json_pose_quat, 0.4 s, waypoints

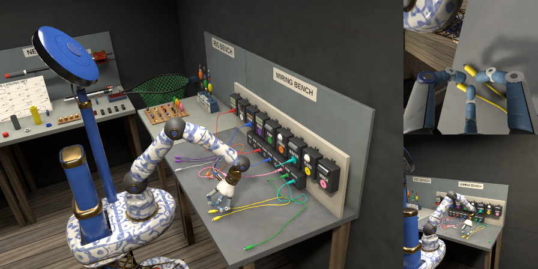R 374 -168 854, -51 13 -85, 82 -21 -53, 20, tips 0 -18 133, 16 9 132, -16 9 132. Base. Camera -45 -1334 1930, 28 83 -49, 92 -37 -10
{"arm": {"position": [0.374, -0.168, 0.854], "rotation": [0.216, -0.758, -0.592, 0.168], "gripper": 0.020, "thumb": [0.000, -0.018, 0.133], "index": [0.016, 0.009, 0.132], "middle": [-0.016, 0.009, 0.132]}, "base": [0.000, 0.000, 0.000]}

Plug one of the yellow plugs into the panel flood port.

{"arm": {"position": [0.371, -0.167, 0.829], "gripper": 0.021, "middle": [-0.016, 0.010, 0.132]}}
